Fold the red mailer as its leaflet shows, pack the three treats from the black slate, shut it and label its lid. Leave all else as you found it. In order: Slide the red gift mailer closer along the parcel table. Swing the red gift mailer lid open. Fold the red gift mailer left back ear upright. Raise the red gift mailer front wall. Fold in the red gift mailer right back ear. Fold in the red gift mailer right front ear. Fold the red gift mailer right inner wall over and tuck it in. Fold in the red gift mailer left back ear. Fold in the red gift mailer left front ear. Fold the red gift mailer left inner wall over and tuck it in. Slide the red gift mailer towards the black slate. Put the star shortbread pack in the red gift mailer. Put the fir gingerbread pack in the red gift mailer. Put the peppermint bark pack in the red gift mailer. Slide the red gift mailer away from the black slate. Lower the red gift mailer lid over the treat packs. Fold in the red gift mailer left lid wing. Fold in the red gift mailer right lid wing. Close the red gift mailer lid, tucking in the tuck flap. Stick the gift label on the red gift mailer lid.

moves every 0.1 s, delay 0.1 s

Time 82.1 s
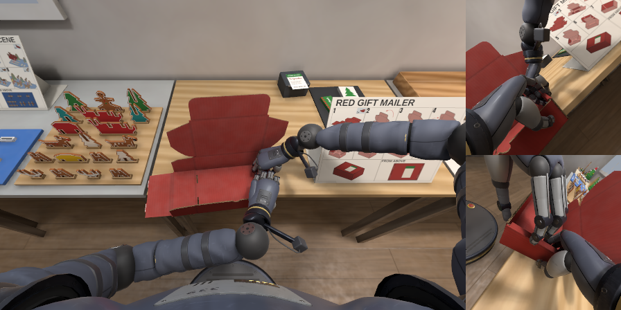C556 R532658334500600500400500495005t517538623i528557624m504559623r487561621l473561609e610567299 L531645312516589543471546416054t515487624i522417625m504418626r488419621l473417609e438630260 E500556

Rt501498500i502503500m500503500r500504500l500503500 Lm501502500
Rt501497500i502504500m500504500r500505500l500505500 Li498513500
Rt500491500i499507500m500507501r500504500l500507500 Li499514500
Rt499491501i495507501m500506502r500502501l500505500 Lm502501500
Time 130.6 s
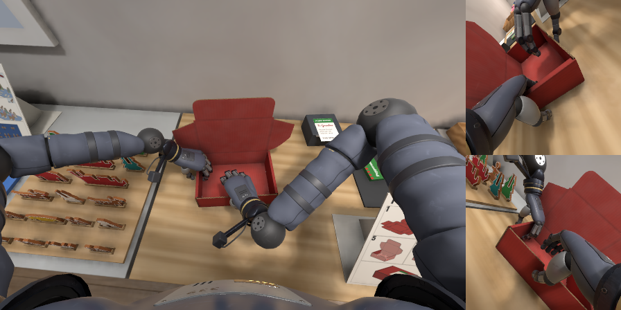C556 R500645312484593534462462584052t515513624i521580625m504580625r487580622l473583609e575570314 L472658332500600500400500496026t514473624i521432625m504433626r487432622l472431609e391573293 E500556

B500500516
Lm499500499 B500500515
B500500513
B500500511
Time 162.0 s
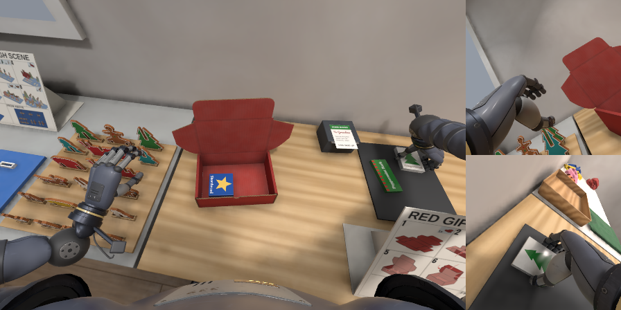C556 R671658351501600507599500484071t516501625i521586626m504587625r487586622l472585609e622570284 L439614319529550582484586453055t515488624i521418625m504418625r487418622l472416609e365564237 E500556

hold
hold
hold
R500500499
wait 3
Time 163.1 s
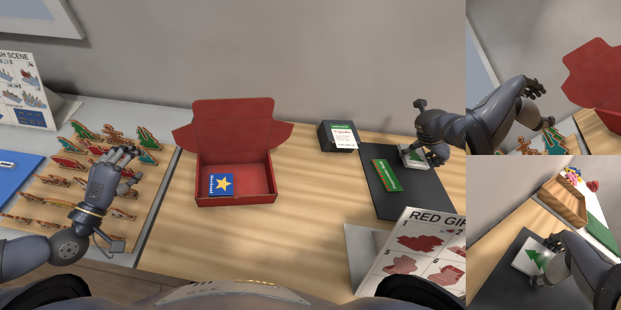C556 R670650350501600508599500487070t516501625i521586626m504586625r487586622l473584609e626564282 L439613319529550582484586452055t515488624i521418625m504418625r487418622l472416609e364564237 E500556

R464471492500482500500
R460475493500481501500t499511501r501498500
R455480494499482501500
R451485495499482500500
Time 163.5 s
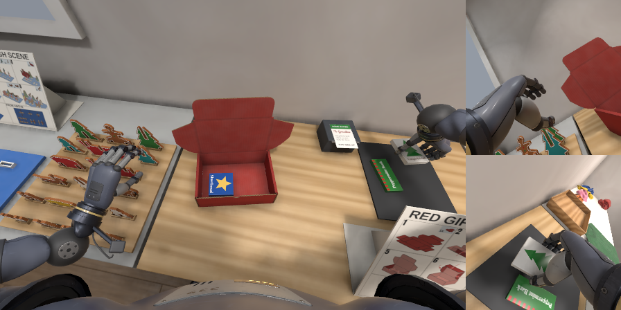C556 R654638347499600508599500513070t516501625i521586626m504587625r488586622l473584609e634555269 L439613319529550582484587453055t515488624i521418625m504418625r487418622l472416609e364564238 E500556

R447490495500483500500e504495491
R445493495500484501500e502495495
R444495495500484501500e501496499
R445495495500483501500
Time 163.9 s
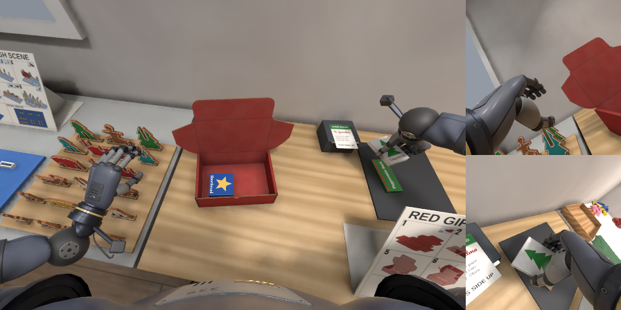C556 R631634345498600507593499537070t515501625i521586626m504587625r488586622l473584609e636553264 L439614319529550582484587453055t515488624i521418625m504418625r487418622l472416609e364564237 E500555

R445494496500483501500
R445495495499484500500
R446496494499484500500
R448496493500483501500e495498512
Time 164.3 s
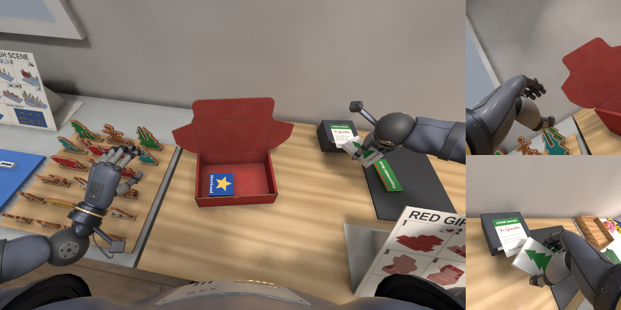C556 R607631343496600506581499559070t515501625i521586626m504587625r488586622l473584609e635552266 L439613319529550582484586453055t515488624i521418625m504418625r487418622l472416609e364564237 E500556

R452498489500482501500e496498509
R456499486500481500500e497499507
R459501483500481500500t501510500r500498500e497501506
R460501483500481501500
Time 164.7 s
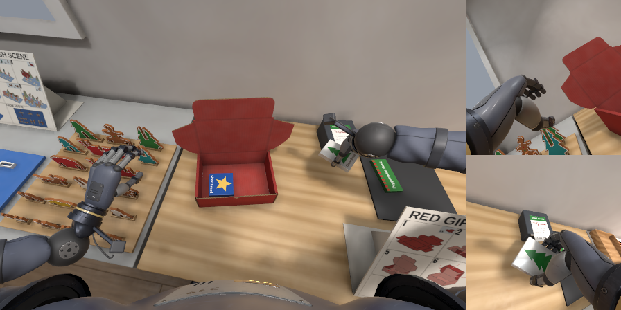C556 R587631338495600505562499578070t515501625i521586626m504587625r488586622l473584609e634552270 L439613319529550582484586452055t515488624i521418625m504418625r487418622l472416609e365564237 E500556

R460502483499481501500
R459502483499481500500
R458501484500481500500
R456501486500482500500e488502521
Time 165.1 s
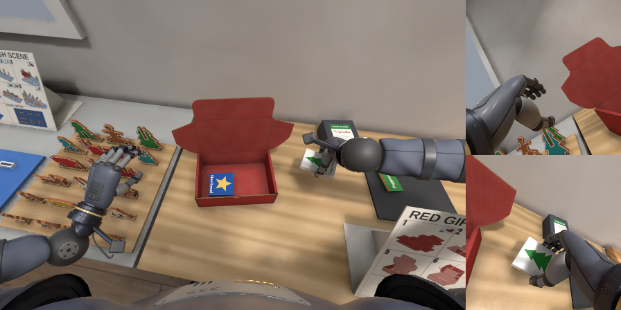C556 R569631330494600503538500593070t516501625i521586626m504586625r488586622l473584609e632553274 L439613319529550582484586453055t515488624i521418625m504418625r487418622l472416609e364564237 E500556

R452502490500484501500e481501530
R448501495500486501500e473503537
R446501497500487500500e469505539
R444501498500487500500e463505540
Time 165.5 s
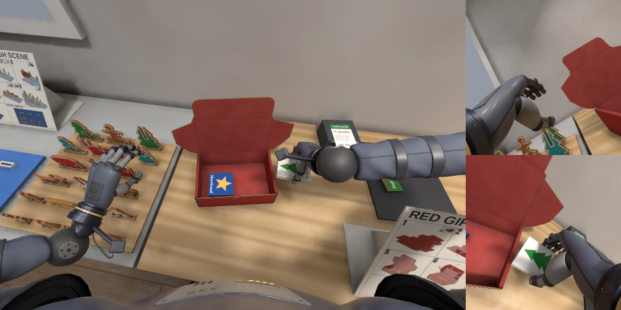C556 R548632327493600501515500599070t516501625i521586626m504586625r488586622l473584609e624555286 L439613319529550582484587453055t515488624i521418625m504418625r487418622l472416609e364564237 E500556

R444502498500487500500e460507537
R447505499500489500500e459508533
R456518503500492501500e463515525
R469533506500495501500e469524516
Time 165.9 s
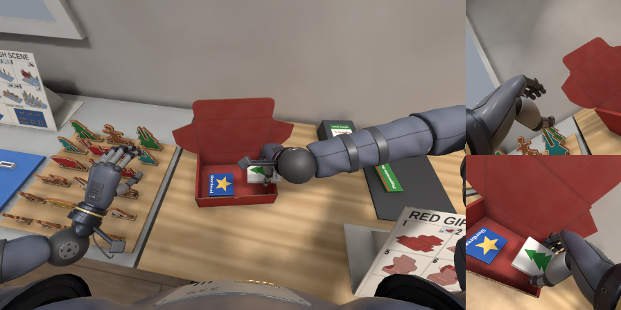C556 R525634326493600500498500600070t516501625i521586626m504586625r488586622l473584609e607557302 L439613319529550582484587453055t515488624i521418625m504418625r487418622l472416609e365564237 E500555

R484544505e480529507
R495547503t499510501i499493500m501497500e486530501
R500541501e492525498
R501529500
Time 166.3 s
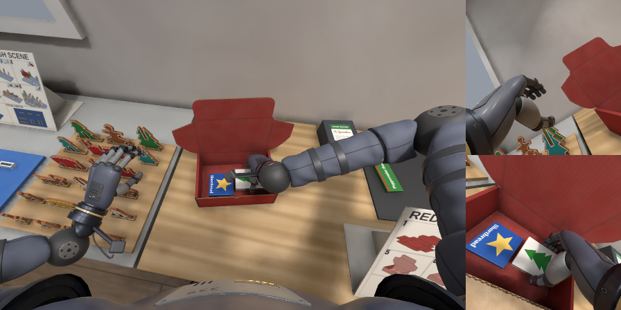C556 R518653328493600499495500600070t516501625i521586626m504586626r488586622l473584609e597569306 L439613319529550582484586452055t515488624i521418625m504418625r487418622l472416609e364564237 E500556

R501515499
hold
hold
hold
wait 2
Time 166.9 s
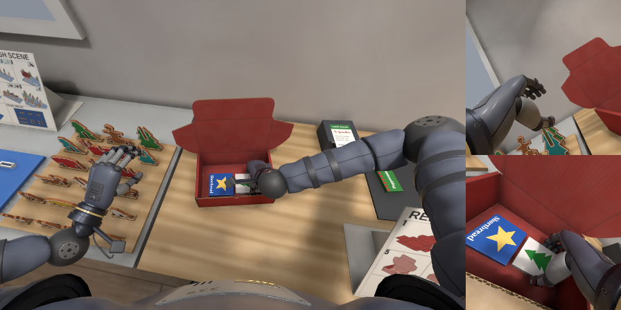C556 R518658328493600500495500600070t515501625i521586626m505586626r488586622l473584609e595574306 L439613319529550582484586452055t515488624i521418625m504418625r487418622l472416609e365564237 E500556

R501499500
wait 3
R500500500t500505501i500497500m500499500r500499500
Rt500501500i500499500m500499500r500499500
Rt500499500i500502500m500502500r500502500l500502500
Rt500498500i500503500m500503500r500503500l500503500
hold
hold
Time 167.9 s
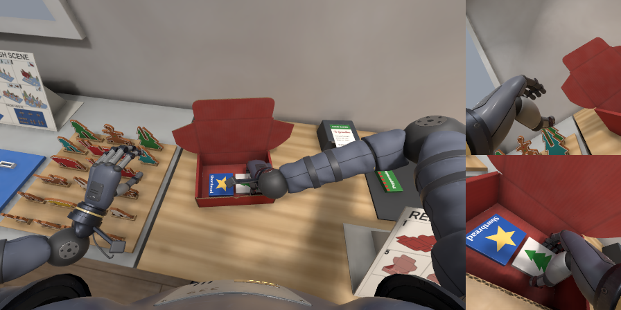C556 R518658328493600500495500600075t515498625i521588626m505588626r488588622l472586609e596574306 L439613319529550582484586453055t515488624i521418625m504418625r487418622l472416609e365564237 E500556

Rt500501500i500504500m500505500r500506500l500507499
Rt500503500i500505500r500506500l500509498
R500492500t500502500
R501476500
R503462499500500498500e507476503
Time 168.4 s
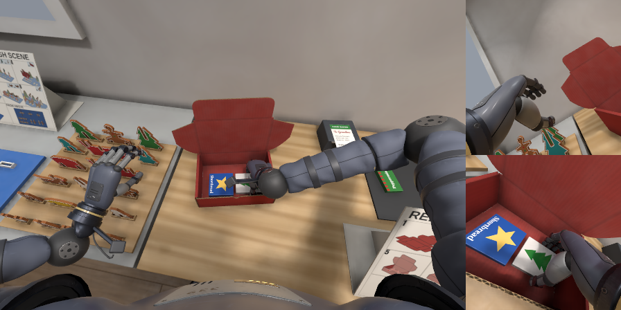C556 R518657328493600500495500600079t516500625i521593626m504593626r488594622l472595607e596573306 L439613319529550582484586453055t515488624i521418625m504418625r487418622l472416609e365564237 E500556

R508455497500500496500e505467504
R517458496500501495500
R530468497500503496500
R543480498500505497500
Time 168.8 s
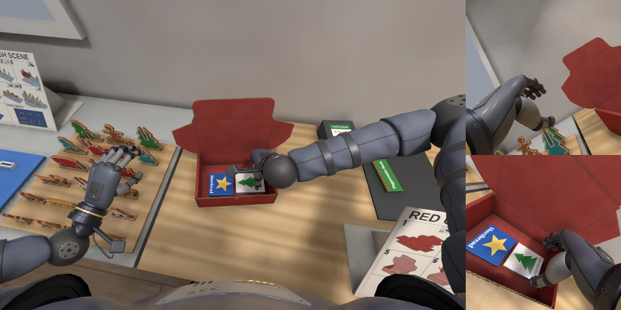C556 R523640327497600500496500600079t516500625i521594626m504593626r488594622l473594607e600561306 L439613319529550582484587453055t515488624i521418625m504418625r487418622l472416609e365564237 E500555

R552489499500506499500e541484470
R556494499500507500500
R557496499500507500500
R553497502499509499500
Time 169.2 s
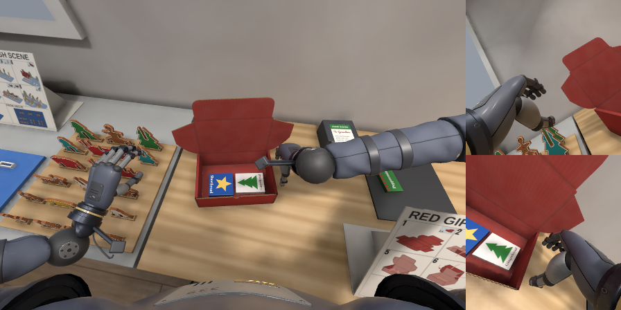C556 R543634327499600500504500600079t516500625i521594626m504593626r488594622l473594607e617555293 L439613319529550582484587453055t515488624i521418625m504418625r487418622l472416609e364564237 E500556

R547497509500514499500e523492471
R541498514500517500500
R539498516500518500500
R540498516500518500500
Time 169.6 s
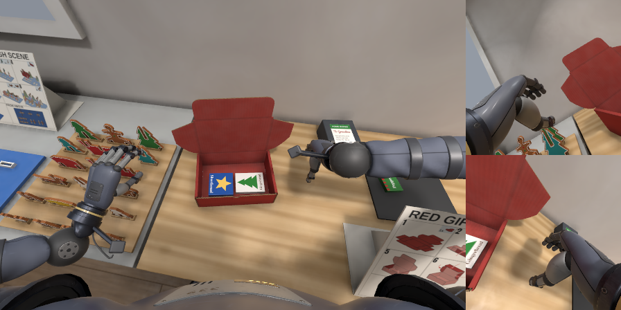C556 R564632330499600500523500597079t516500625i521594626m504593626r488594622l473594607e629552279 L439613319529550582484587453055t515488624i521418625m504418625r487418622l472416609e364564238 E500556

R541498516500518499500
R540499515500518499500e505498491
R539498515500518500500e504496493
R539499514500518500500e503498493
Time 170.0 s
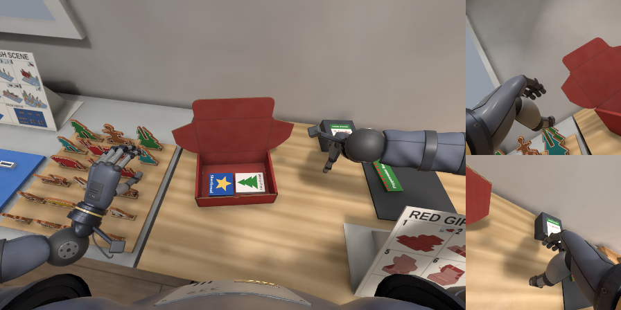C556 R581632336500600500548500588079t516500625i521594626m504593626r488594622l473594607e632552273 L439613319529550582484587453055t515488624i521418625m504418625r487418622l472416609e364564238 E500556

R539500511500518500500e503500494
R537502505500518499500e503500494
R535504499500518499500e503501493
R533507493500518500500e504502492
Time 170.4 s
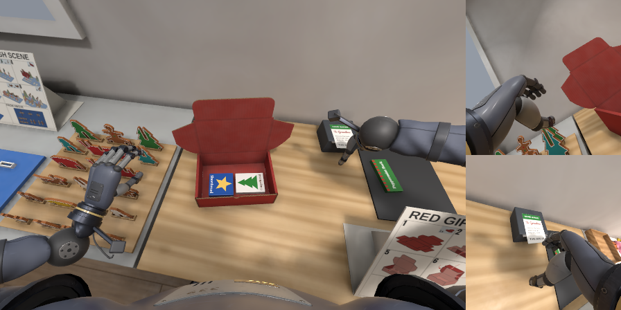C556 R598632341500600500570500572079t516500625i521594626m504593626r488594622l473594607e634551270 L439613319529550582484586452055t515488624i521418625m504418625r487418622l472416609e365564237 E500556

R532508490500518500500
R533508490500518499500
R532508490500518499500
R532509490500518500500
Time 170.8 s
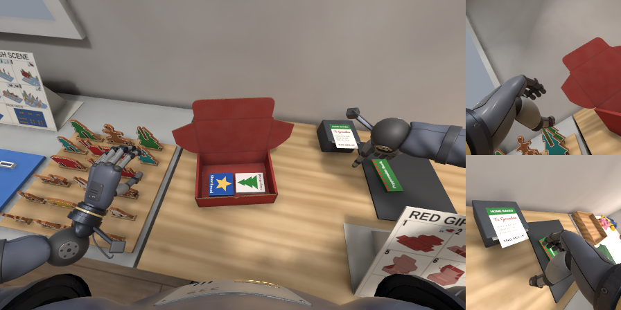C556 R612635337500600500586500550079t516500625i521594626m504593626r488594622l473594607e635552266 L439613319529550582484586453055t515488624i521418625m504418625r487418622l472416609e364564237 E500556

R532509490500518500500
R533512492500518500500
R535518496500517500500
R537524501500516500500e496504510
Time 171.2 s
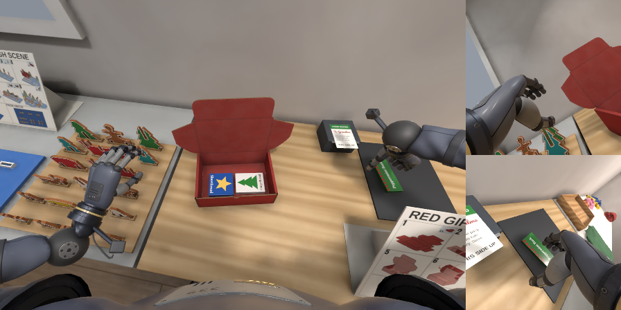C556 R626639333500600500597500525079t516500625i521594626m504593626r488594622l473594607e636554263 L439613319529550582484587453055t515488624i521418625m504418625r487418622l472416609e364564237 E500556

R537529505500516499500
R529524506500513499500
R514512503
hold
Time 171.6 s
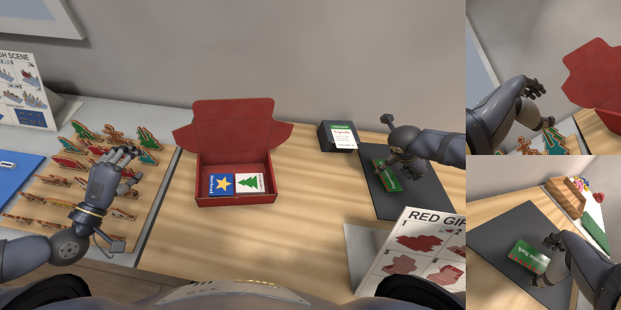C556 R641651334500600500600500503079t516500625i521594626m504593626r488594622l473594607e634557269 L439614319529550582484586452055t515488624i521418625m504418625r487418622l472416609e364564237 E500556

hold
hold
R500500500
hold
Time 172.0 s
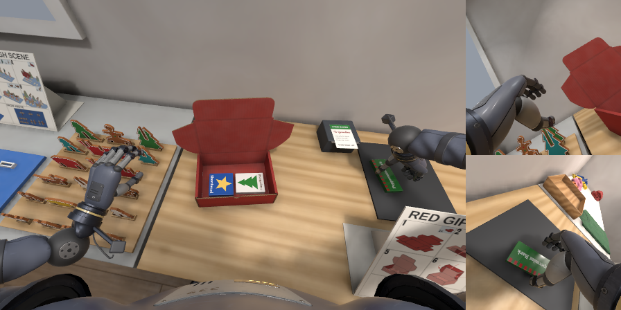C556 R642651334500600500600500502079t516500625i521594626m504593626r488594622l473594607e634557270 L439614319529550582484587453055t515488624i521418625m504418625r487418622l472416609e365564238 E500556

R500501501
hold
hold
hold
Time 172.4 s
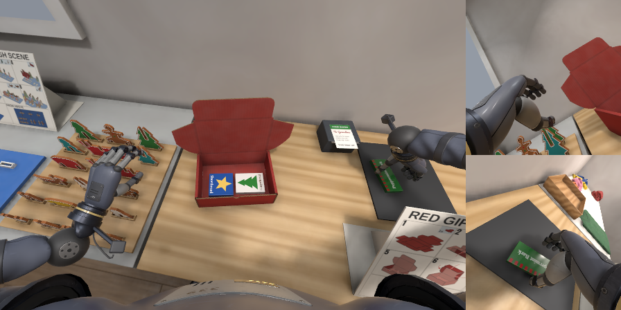C556 R642651335500600500600500502079t516500625i521594626m504593626r488594622l473594607e634557270 L439614319529550582484587453055t515488624i521418625m504418625r487418622l472416609e364564237 E500556

R499512499500499500500t499503500i500496500m500495500r500496500l500495502
R499522499
R500517499500499500500i500496500m500495500r500496500l500495501
R500506500t500503500i500496500m500495500r500496500l500495500
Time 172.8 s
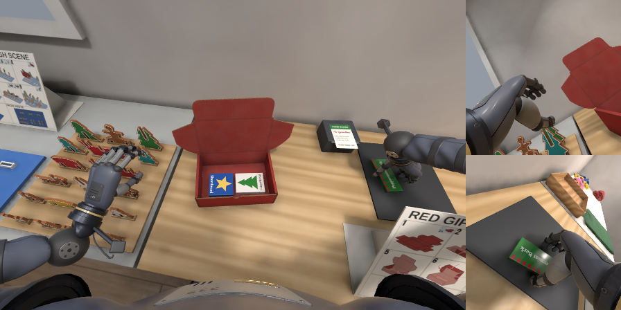C556 R642657334500600500600500503072t515502625i521590626m505589626r488591622l473590609e633559271 L439614319529550582484586453055t515488624i521418625m504418625r487418622l472416609e364564237 E500556

Ri500496500m499495500r500495500l500496500
Rt500503500i500496500m499495500r500495500l499495500
Rt500503500i500496500m500495500r500495500l500495500
Ri500496500m500495500r500495500l500495500
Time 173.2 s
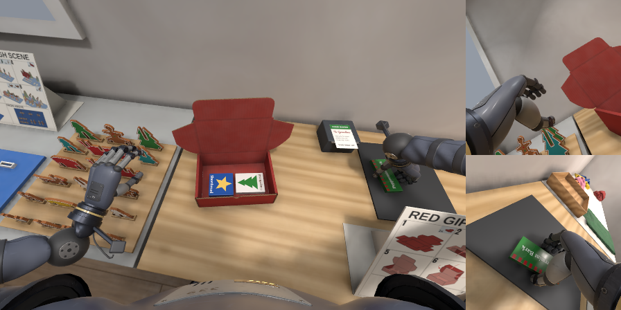C556 R642657334500600500600500504064t515505625i521585626m504583626r488585622l473583609e632560272 L439614319529550582484587453055t515488624i521418625m504418625r487418622l472416609e365564237 E500556

Rt500503500i500496500m500494500r500495500l500495500
Rt500503500i500495500m500494500r500495500l500495500
Rt500503500i500495500m500494500r500495500l500495500
Rt500503500i500495500m500497500r500495500l500495500
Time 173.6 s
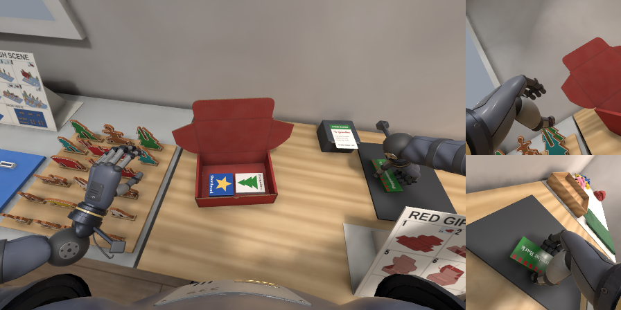C556 R642658334500600500600500504055t515508625i521580626m504576626r488578622l473576609e632560271 L439614319529550582484586453055t515488624i521418625m504418625r487418622l472416609e364564237 E500556

Rt500499500i500494500m500500499r500495500l500495500
Ri500494499r500495500l500495500
Rt500501500i500499500m500498500r500499500l500499500
Rt500508500i500499500m500497500r500499500
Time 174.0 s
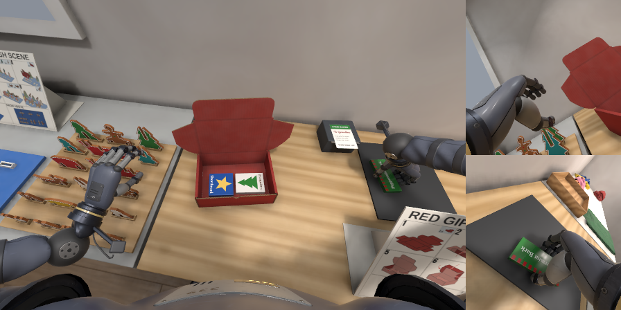C556 R642658334500600500600500504054t515506625i521574625m504576625r488573622l473570609e632560271 L439614319529550582484586453055t515488624i521418625m504418625r487418622l472416609e364564237 E500556

Rt501513499i500498499m500496499
Rt500514499i500495499
Rt500512499r500498499
Rt499512499i500492499m500494499l500498500
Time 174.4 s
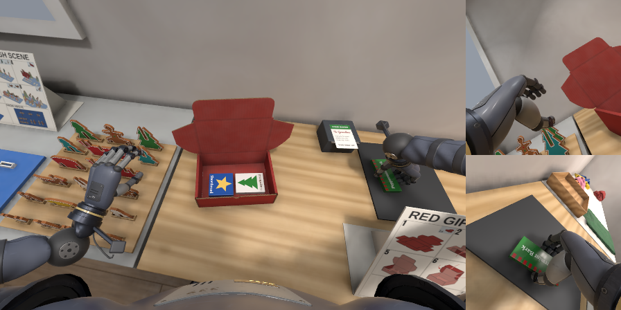C556 R642658334500600500600500504050t516510625i521575625m504575625r488574622l473571609e632560271 L439614319529550582484586453055t515488624i521418625m504418625r487418622l472416609e364564237 E500556

hold
Ri500493499
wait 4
R499499500
hold
R500499500
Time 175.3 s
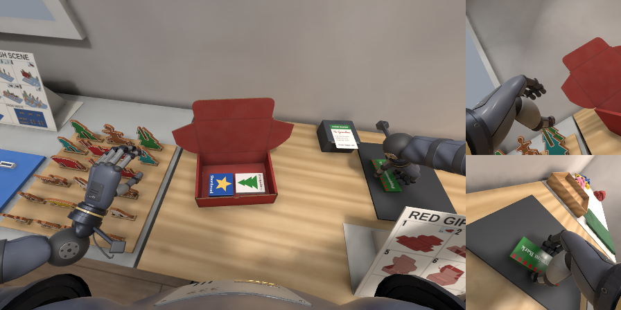C556 R642658334500600500600500504050t515509624i521574625m504574625r487573621l473569609e632560271 L439614319529550582484586453055t515488624i521418625m504418625r487418622l472416609e364564237 E500556

hold
hold
R498485499500499500500
R493471498500497500500
R481466496500492500500
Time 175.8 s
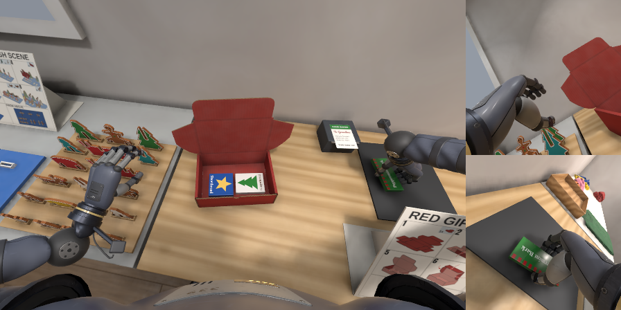C556 R641653334500600500600500505050t515509624i521574625m504574625r487573621l473569609e633559270 L439614319529550582484586452055t515488624i521418625m504418625r487418622l472416609e364564237 E500556

R469468494500486500500e508488483
R461470495500482500500e507487485
R459473496500481500500
R461479502500481500500
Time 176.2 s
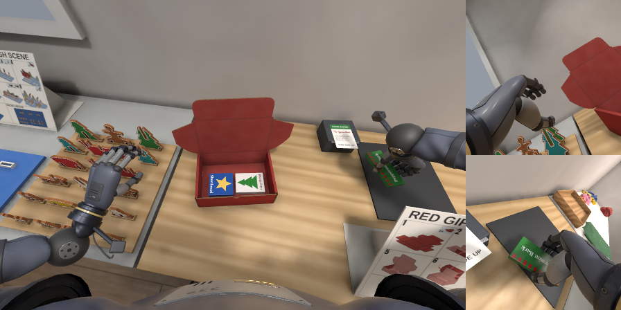C556 R627640332500600500597499526050t515509624i521574625m504574625r487573621l473569609e636554263 L439613319529550582484587453055t515488624i521418625m504418625r487418622l472416609e364564237 E500556

R463485508500481501500
R465490512500481501500
R465492514499481500500
R465493515500481500500
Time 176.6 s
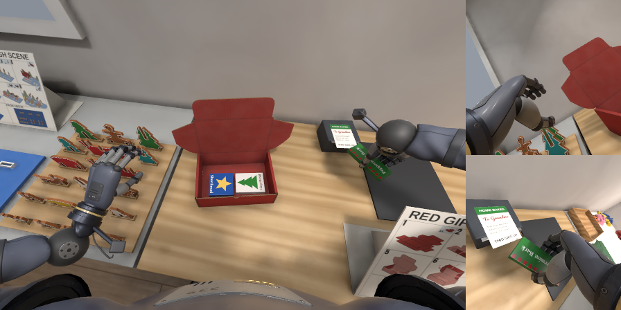C556 R612633336500600500585500552050t515509624i521574625m504574625r487573621l473569609e636552263 L439613319529550582484587453055t515488624i521418625m504418625r487418622l472416609e364564237 E500556

R465493514500481501500e495496514
R464494507500481501500t498513499m501495499r500499500e496496512
R461496500500481500500e495497511
R459499491500481500500e496500509
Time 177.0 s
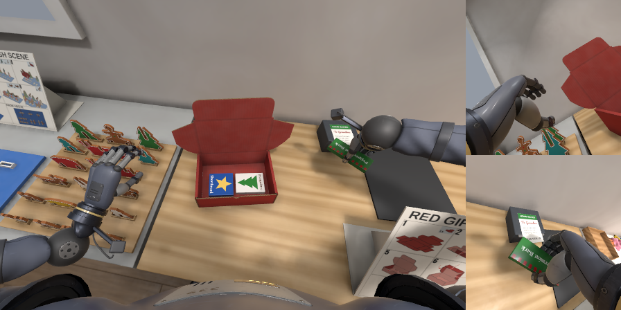C556 R596631340500600500567500574050t515509624i521574625m504574625r487574622l473569609e634551269 L439613319529550582484586453055t515488624i521418625m504418625r487418622l472416609e364564237 E500556

R456501485500481500500e496501508
R455502481500481500500e495502510
R455501481500481501500e494501512
R455501482500481501500e491503514
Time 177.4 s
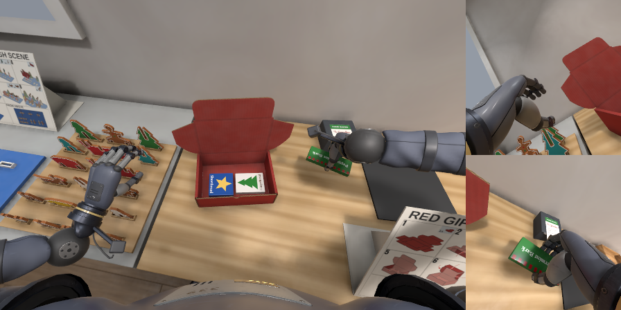C556 R577631334500600500544500590050t514509624i521574625m504574625r487574622l473569609e632551274 L439613319529550582484586452055t515488624i521418625m504418625r487418622l472416609e364564237 E500555

R454502483500482500500e487503521
R451502487500485500500t501513499e481502530
R448501491500488501500e473504536
R446501495500490501500e466507539
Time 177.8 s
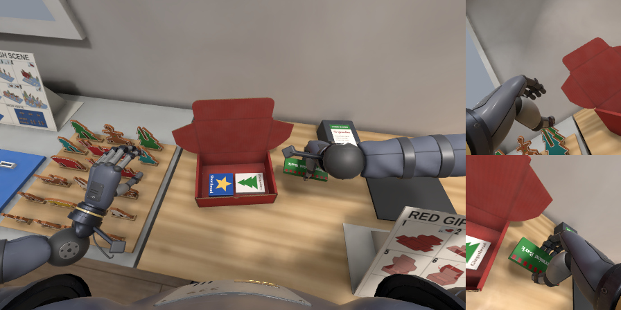C556 R557632327500600500520500598050t515509624i521574625m504574625r487574622l473569609e626552283 L439613319529550582484586453055t515488624i521418625m504418625r487418622l472416609e364564238 E500555

R445501498499491500500e461507540
R444501499499492500500e455507539
R444500499500492500500e453507535
R444501498500492501500e452507530
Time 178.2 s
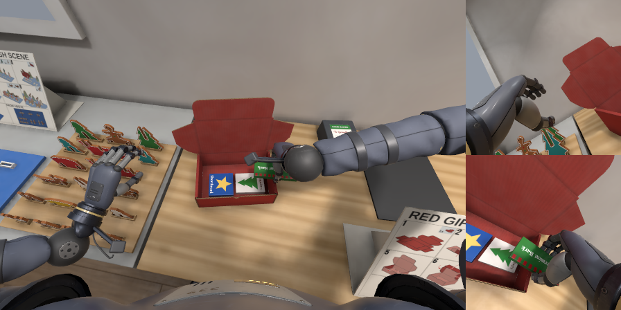C556 R533633326500600500507500600050t515509624i521574625m504574625r487574622l473569609e610555300 L439614319529550582484587453055t515488624i521418625m504418625r487418622l472416609e364564237 E500555

R445502498500492501500e452509525
R451510501500493500500e454511520
R460521504500495500500
R475535505
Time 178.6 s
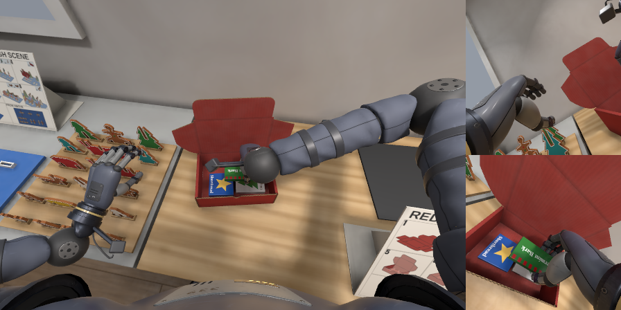C556 R511636327500600499497501600050t515509624i521574625m504574625r487574622l473569609e589559312 L439613319529550582484586452055t515488624i521418625m504418625r487418622l472416609e365564237 E500556

R488544504501499501500
R497539502e490523498
R501527500
R501513500500500500500
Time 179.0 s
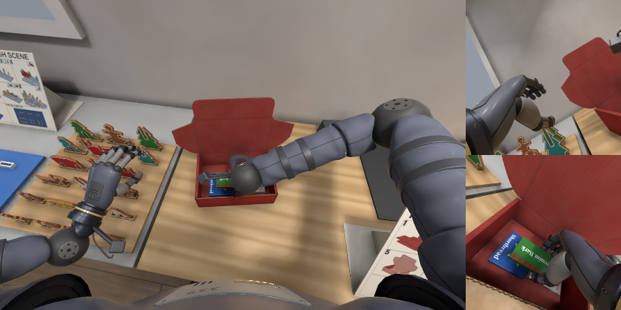C556 R505652328500600500495500600050t515509624i521574625m504574625r487574622l473569609e580570313 L439613319529550582484586452055t515488624i521418625m504418625r487418622l472416609e364564237 E500556

hold
hold
hold
hold
R500500500t500510500i500496500m500496499
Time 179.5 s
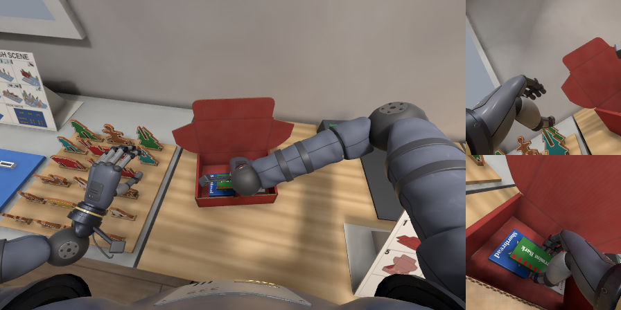C556 R505654328500600500495500600050t515509624i521574625m504574625r487574622l473569609e580572313 L439613319529550582484586453055t515488624i521418625m504418625r487418622l472416609e364564237 E500556

Rt500503500i500499500m500499500r500499500
Rt500499500i500501500m500501500r500501500l500501500
Rt500498500i500502500m500502500r500503500l500503500
Rt500497500i500503500m500503500r500504500l500504500
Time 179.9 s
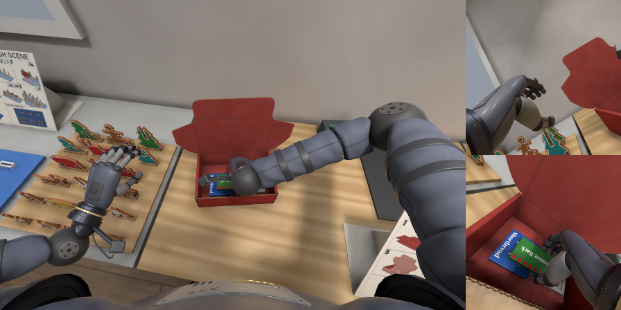C556 R505654328500600500495500600053t515507624i521575626m504575626r487575622l473570609e580572313 L439613319529550582484587453055t515488624i521418625m504418625r487418622l472416609e365564237 E500556

Rt500496500i500504500m500504500r500505500l500505500
Rt500498500i500507500m500508500r500508500l500511500
Rt500503500l500512500
Rt500505500
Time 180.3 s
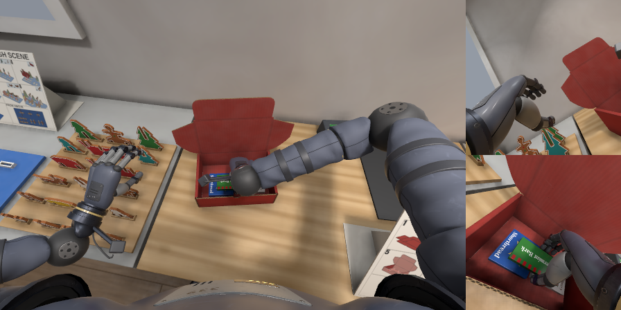C556 R505654328500600500495500600062t515504624i521581626m504582626r487582622l473580609e580572313 L439613319529550582484587453055t515488624i521418625m504418625r487418622l472416609e365564237 E500556

Rl500504500
R500498500t500503500
R500488500
R500477500
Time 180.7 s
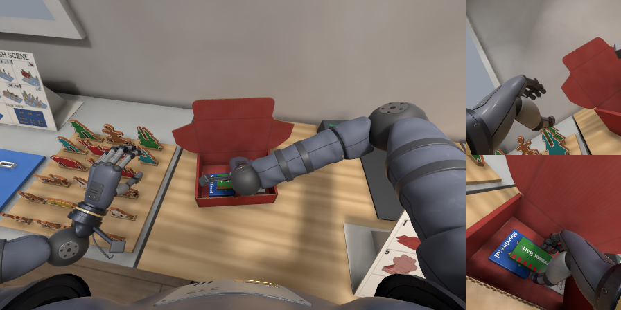C556 R505653328500600500495500600060t515509624i521583626m504584626r487584622l473586609e580571313 L439613319529550582484587453055t515488624i521418625m504418625r487418622l472416609e364564237 E500556

R499470501
R497467502e501478504
R495463505e499476504
R494463505e499477503
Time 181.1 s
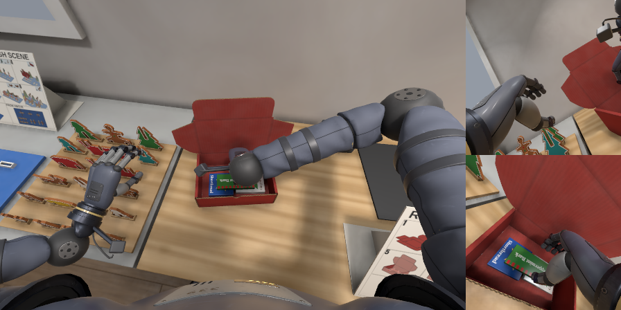C556 R504640329500600500495500600059t515509624i521583626m504584626r487584622l473586609e581565314 L439613319529550582484587453055t515488624i521418625m504418625r487418622l472416609e364564237 E500556

R496477503e498485502
R499492501
hold
hold
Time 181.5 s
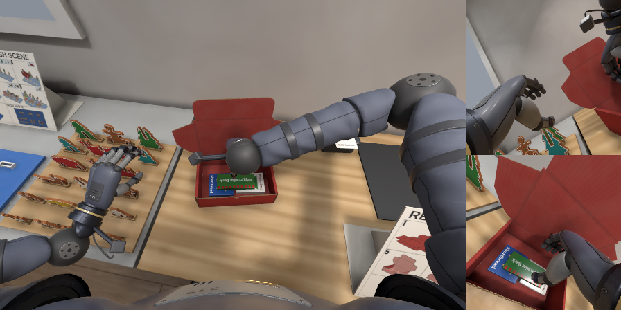C556 R503632330500600500495500600059t515510624i521583626m504584626r487584622l473586609e581558315 L439614319529550582484586453055t515488624i521418625m504418625r487418622l472416609e365564237 E500556

R500500500 B499500500
B492500501
B478500501
B462500500
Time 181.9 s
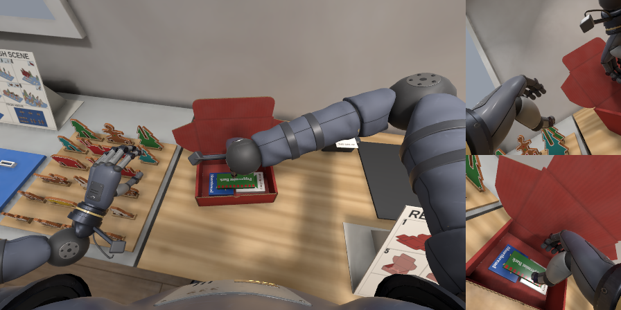C556 R503632329500600499495501600059t515510624i521583626m504584626r487584622l473586609e581558314 L439614318529551581484586452055t515488624i521418625m504418625r487418622l472416609e365564237 E500555

B451500500
B445500500
B443500500
B447500500
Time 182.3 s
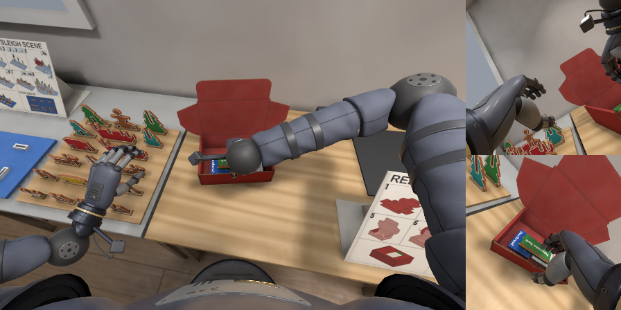C556 R503632330500600500495500600059t515510624i521583626m504584626r487584622l473586609e581558319 L439613319529550582484587453055t515488624i521418625m504418625r487418622l472416609e364564241 E500556

B457500500
B471500500
B486500500
hold
